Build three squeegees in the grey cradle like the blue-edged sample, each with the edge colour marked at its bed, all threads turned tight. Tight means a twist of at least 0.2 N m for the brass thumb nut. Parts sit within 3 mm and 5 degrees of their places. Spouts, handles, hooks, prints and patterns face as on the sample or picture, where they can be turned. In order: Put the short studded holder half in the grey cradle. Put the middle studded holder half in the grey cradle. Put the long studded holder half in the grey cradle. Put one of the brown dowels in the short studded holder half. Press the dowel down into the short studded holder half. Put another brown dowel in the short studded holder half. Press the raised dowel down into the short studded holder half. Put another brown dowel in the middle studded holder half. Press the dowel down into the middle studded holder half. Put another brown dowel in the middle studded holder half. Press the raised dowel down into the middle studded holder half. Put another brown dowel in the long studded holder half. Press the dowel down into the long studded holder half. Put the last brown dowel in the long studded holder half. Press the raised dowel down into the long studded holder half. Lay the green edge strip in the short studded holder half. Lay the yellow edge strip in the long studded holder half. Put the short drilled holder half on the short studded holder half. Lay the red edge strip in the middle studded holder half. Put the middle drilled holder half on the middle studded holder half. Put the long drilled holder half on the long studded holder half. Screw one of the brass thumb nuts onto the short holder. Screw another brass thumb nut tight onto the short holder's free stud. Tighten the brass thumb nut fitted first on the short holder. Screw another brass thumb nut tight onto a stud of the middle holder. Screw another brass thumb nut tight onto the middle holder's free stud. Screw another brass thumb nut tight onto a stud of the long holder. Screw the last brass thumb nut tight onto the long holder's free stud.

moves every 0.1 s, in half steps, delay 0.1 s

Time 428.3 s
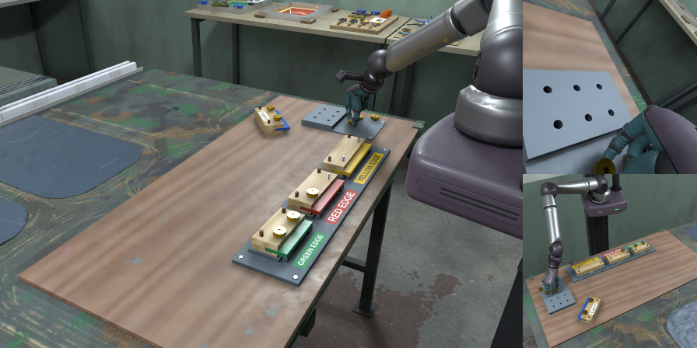C530 R569649585500600500480500598012t515527624i515564626m506543574r490540566l479539559e627544507

Rt502516496i502486495m500500497r500500497l501500497
R501494497t502517495i502485495m500500497l501500497
R501476497t502518495i503484495m500500497r500500497l501501497e505488496
R500452496m500500497r500500497l501500497e507470491
R496418484m500500497l500500498e512446482
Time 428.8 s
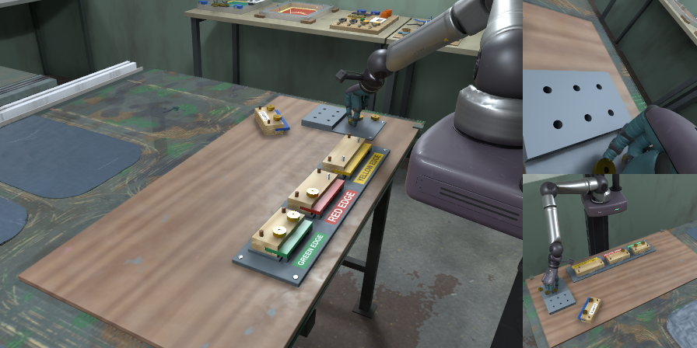C530 R569648585500600500480500598009t515529624i515563625m506543570r490540563l479539556e627544507

R489396468500498500500m500500497r500500497l500500498e514424472
R477406434500492500500e518418466
R466432399500484500500m500500497r500501497l500501498e521426463
R457464373500474500500e525444466
R455484361499468498500e527458467
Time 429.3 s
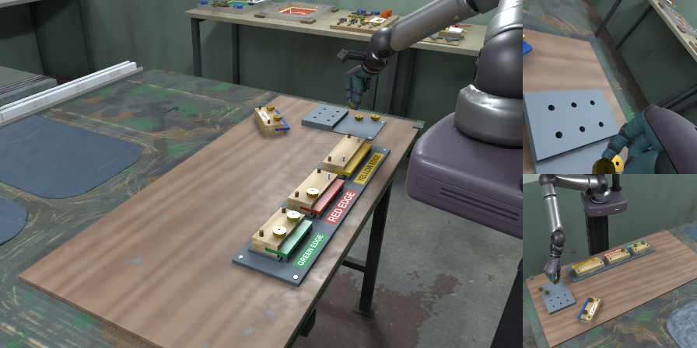C530 R566632577499600501477499597009t514529624i517563625m506543566r490540559l479540553e630531501

R450494356500464500500t503517495i501484495m500501498r500501498l500501499e530476472
R450496354498462501500e529482475
R451498351498460501500e527490478
R450498354498460501500m500501499r500502499l500501500e523494482
R452500353500460500500e521500487
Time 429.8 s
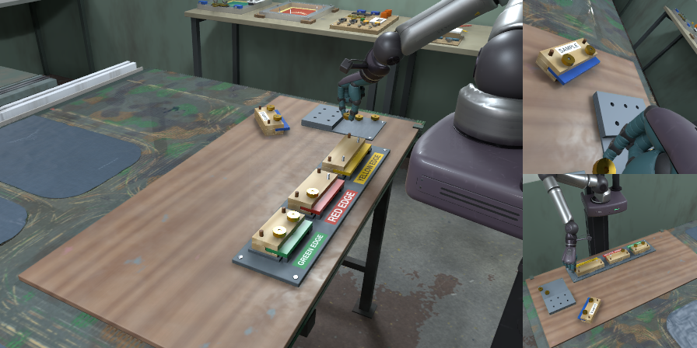C530 R557630549500600500455499589010t515529624i515563625m506544563r490541556l478541551e636525496

R450498354500460500500e514504492
R452498353500458500500e509506496
R452498360500452500500
R459500376500424500500
R466502397497392499500
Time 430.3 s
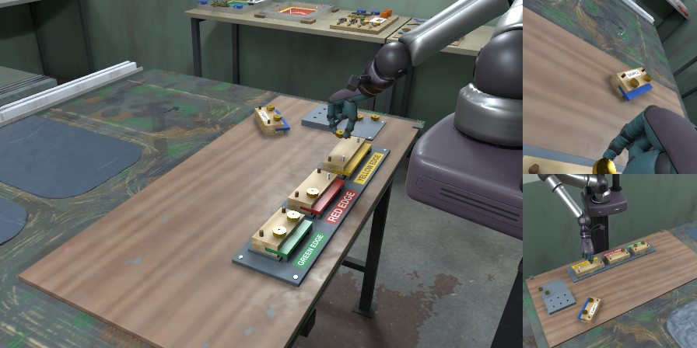C530 R548630520500600501431499573010t515529624i515563625m506545562r490543556l478542551e639526494

R475502424498372501500
R479496446500364500500
R485492459501360502500
R490490465500356500500
R493494468497352499500e365484513
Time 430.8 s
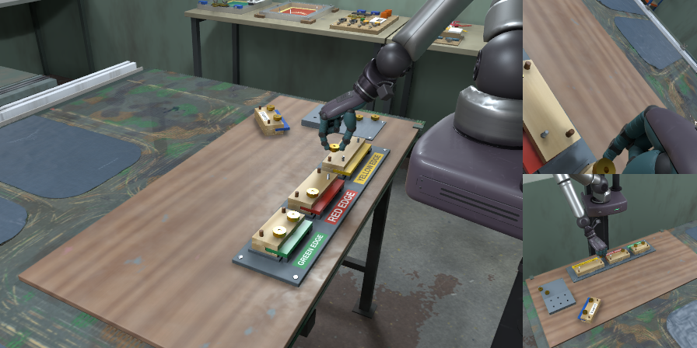C530 R542631504500600501400500499010t515529624i515563625m506545562r490543556l478542551e616506492

R496496469499350498500e381508522
R497498471499348498500e390520522
R495498472499348498500
R495498472501348497500
R493498473501348497500
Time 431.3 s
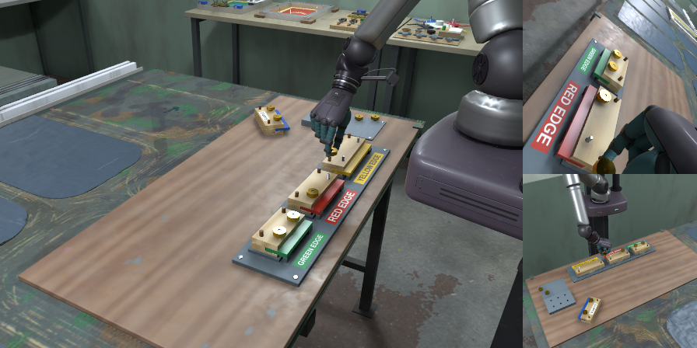C530 R540630497499600500449500414010t515529624i515563625m506545562r490543556l478542551e592506496

R491498473501348497500
R488498472501350497500
R488498472501354497500
R488498470501362497500
R487500469499390498500
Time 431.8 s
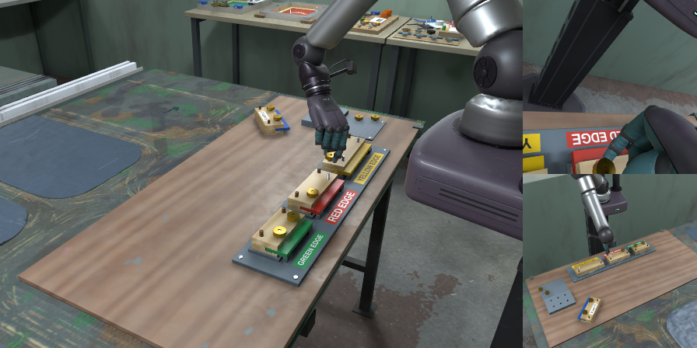C530 R539630491499600500548501412010t515529624i515563625m506545562r490543556l478542551e573509495

R487500469500422500500
R492500475500456500500
R496500486500478500500
hold
hold
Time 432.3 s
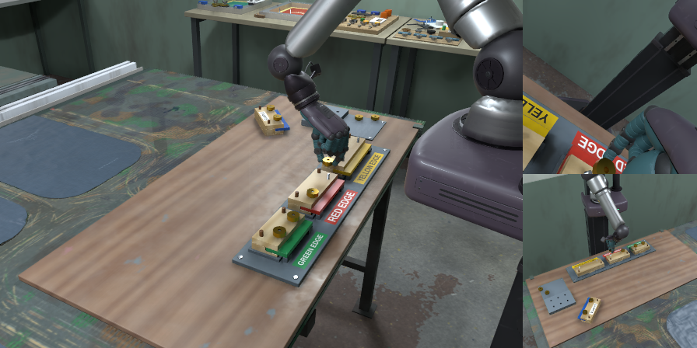C530 R537631486500600500586500449010t515529624i515563625m506545562r490543556l478542551e563509491

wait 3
R502500499
hold
hold
R507512501
R509522501
R509526501
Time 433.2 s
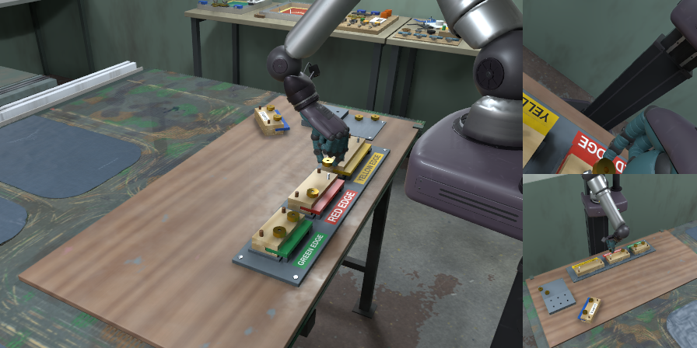C530 R537631486500600500587500450010t515529624i515563625m506545562r490543556l478542551e563509491

R506522500
hold
hold
R502502499
hold
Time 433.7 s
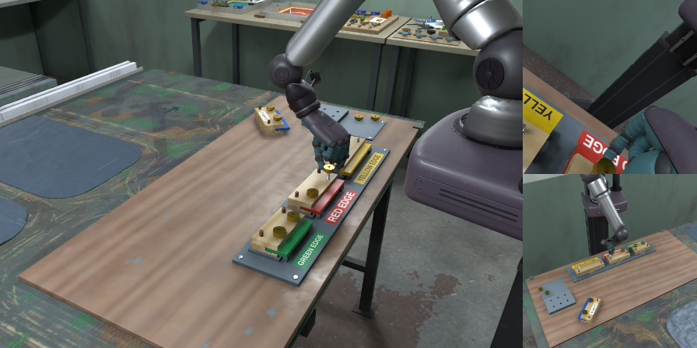C530 R538635486500600500587500450010t515529624i515563625m506545562r490543556l478542551e562512492

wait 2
R502500499
R502504499
R502510499
R502512499
R502514499
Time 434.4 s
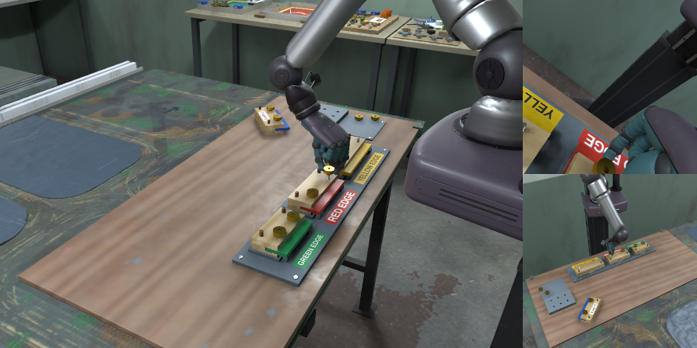C530 R538637486500600500587500450010t515529624i515563625m506545562r490543556l478542551e562513493

R502512499
R502510499
R500506500
hold
hold
R502502499500508500500
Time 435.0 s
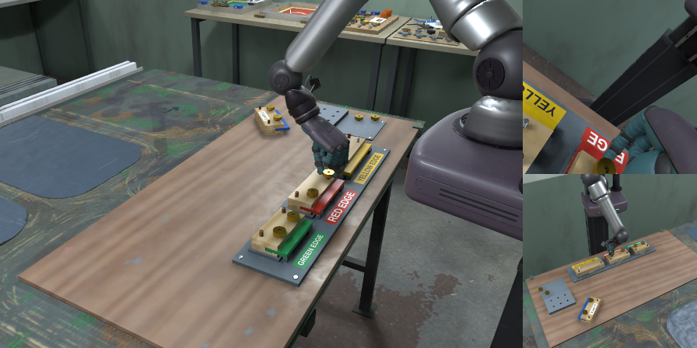C530 R537639486500600500587500450010t515529624i515563625m506545562r490543556l478542551e561515493

R502502499500546500500t503518494i503483494
R502502499500590500500
R500502500500626500500
R500500500500644500500
R501500502500650500500
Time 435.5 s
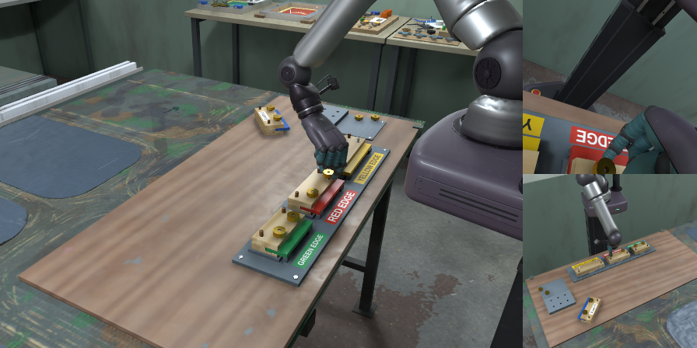C530 R537639486500600500555500416010t515529624i516563625m506545562r490543556l478542551e566515496

R501500502501652502500
R501500502501652502500
R501500502499654503500
R499500503499654503500
R499502503498654501500
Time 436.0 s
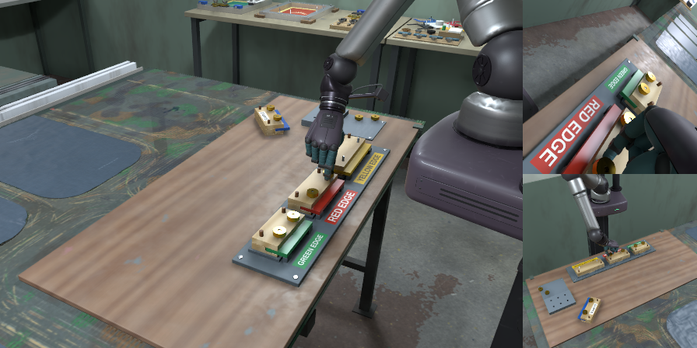C530 R537639486500600500456500410010t516529624i516563625m506545562r490543556l478542551e587512500

R501502502500652500500
R502502499500650500500
R504502498500648500500
R506502498500646500500e658628516
R506500500500648500500e593626526
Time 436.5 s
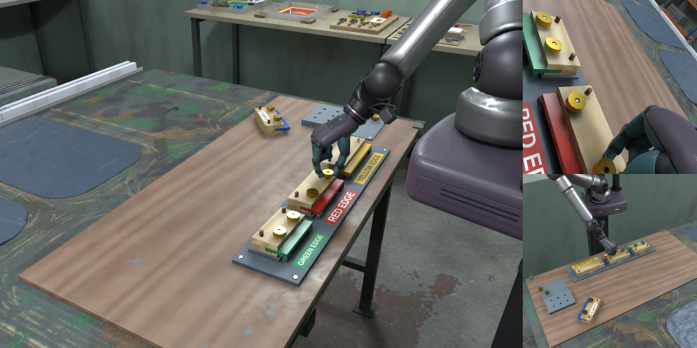C530 R537639486500600500400500492010t515529624i516562625m506545562r490543556l478542551e615516500

R504500500500650500500e502600540
R500498500502652504500e436596555
R500498500503652503500
R500500500503652501500e375628559
R500500500502652499500
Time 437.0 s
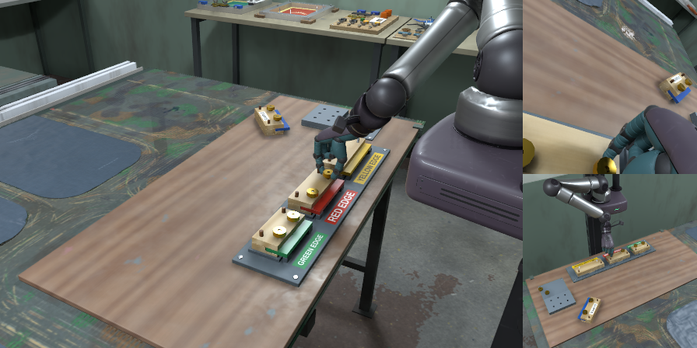C530 R537639486500600499442501581010t515529624i516563625m506545562r490543556l478542551e618537508

R501502497501650497500e355606531
R503502497503650497500e346542517
R502502495503650497500e346484500
R500500496503650497500e357438484
R500500496501652497500e395438481
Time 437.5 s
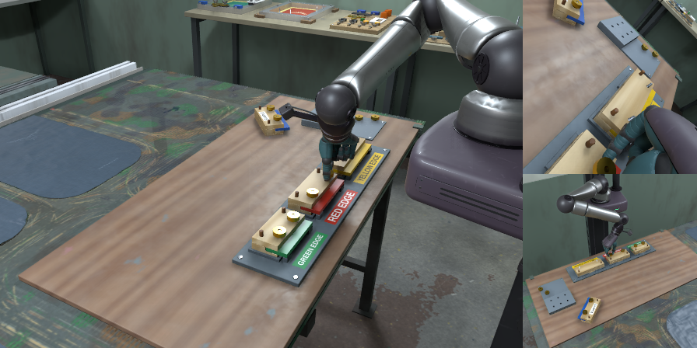C530 R537639486499600499540501592010t516529624i516562625m506545562r490543556l478542551e591553514

R498500496500652500500e432448483
R498500496500654500500
R499500498500652500500
R499500498498652501500
R499500498498652501500
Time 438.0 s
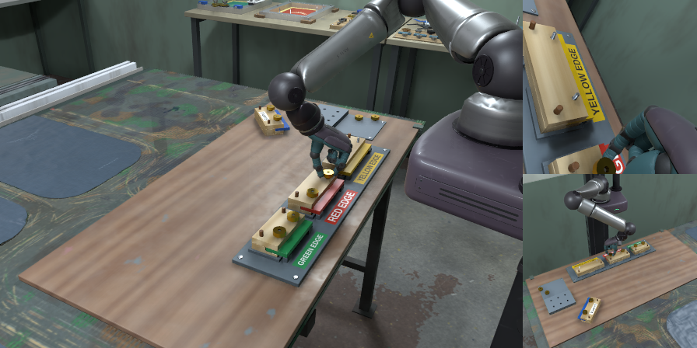C530 R537639486500600501599500512010t516529624i516562625m506545562r490543556l478542551e579545511

R497500499498652501500e576534511
R497502499498652501500
R498502501498652501500
R500500500498646501500e620520497
R498500501500610500500
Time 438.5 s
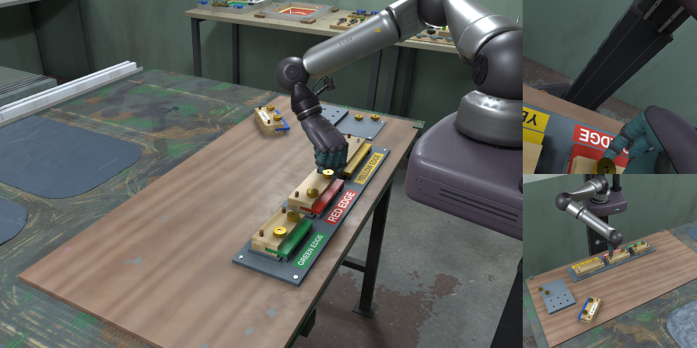C530 R537639486500600500560500420010t515529624i516562625m506545562r490543556l478542551e594550513

R498500501500566500500
hold
hold
hold
hold
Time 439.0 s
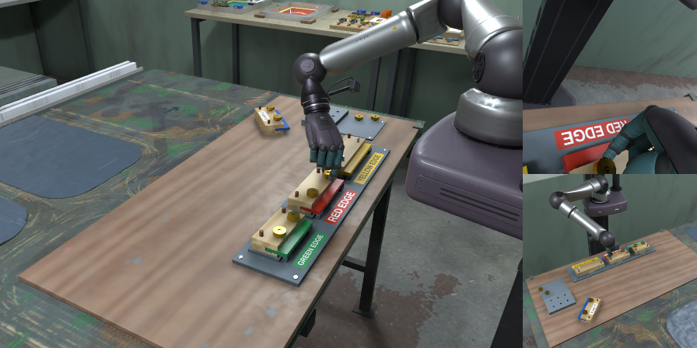C530 R537639486501600500526500403010t515529624i516563625m506545562r490543556l478542551e606551513

R502500499501498502500t502510498i501490497
R502500499501496502500t500501500i500499500
R502500499501490502500t500498500i500502500
R501496497500480500500t500496500i500503500
R501490497500440500500t500495500i500504500
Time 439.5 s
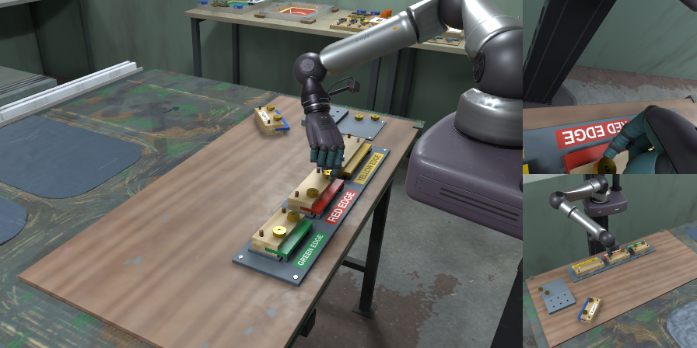C530 R537639486500600500529500404013t515528624i515565626m506545562r490543556l478542551e606551513

R501482497500398500500t500497500
R499480498500364500500i500503500m500499503r500499502l500499501e394476501
R499482498502350499500t500499500m500499506r500496503l501498505e392474495
R499488498501344497500r500499505l500499503e401474492
R501492497501344497500m500500506r500499503l501499505e415470488
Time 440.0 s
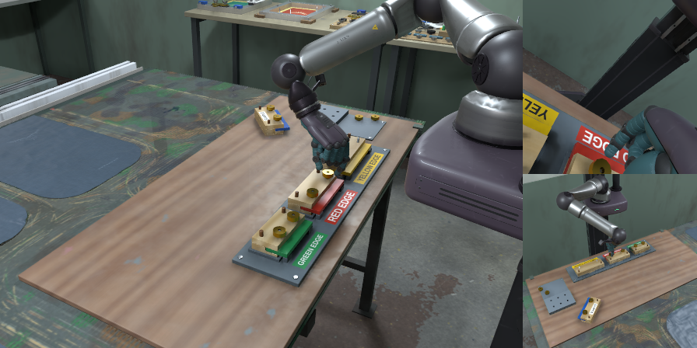C530 R537636486499600500586501450018t515524624i515570625m506544567r490541558l478540554e591548513

R501496497501342497500m500500502r499501505l501499504e431464486
R500498500502342499500m500500502
R500498500502342499500m500500502r500501503l500500502e467454483
R499498498502344499500r500500502l500500501
R501498497502344499500m500500502e510444487
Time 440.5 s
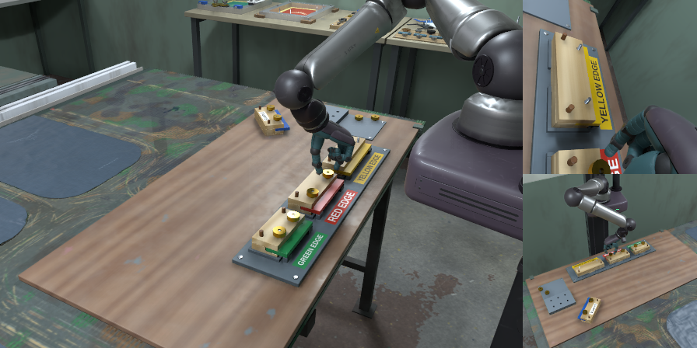C530 R537636486499600500584501554018t515524624i515570625m506544571r490541564l479539559e578540510

R501498497502344499500m500500502
R501496497502342499500r500499501e557432485
R501496497502342499500m500500502
R502496495502342499500e607422475
R502498495500342500500
